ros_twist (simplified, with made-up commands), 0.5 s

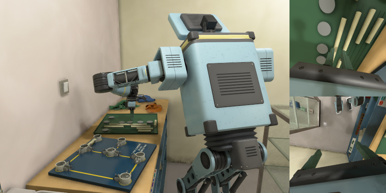R 318 -181 1006, 0 0 -100, 0 100 0, 110. L 405 370 787, -1 1 -100, -97 24 1, 22. Base. Camera -910 604 1249, 95 -23 -23, -24 -97 -2

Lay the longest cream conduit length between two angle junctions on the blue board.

right_twist: {linear: {x: 0.000, y: 0.000, z: 0.000}, angular: {x: 0.00, y: 0.00, z: 0.00}}
right_gripper: {position: 0.110}
left_twist: {linear: {x: 0.009, y: -0.012, z: -0.025}, angular: {x: 0.01, y: -0.01, z: -0.11}}
left_gripper: {position: 0.022}
cmd_vel: {linear: {x: 0.000, y: 0.000}, angular: {z: 0.000}}
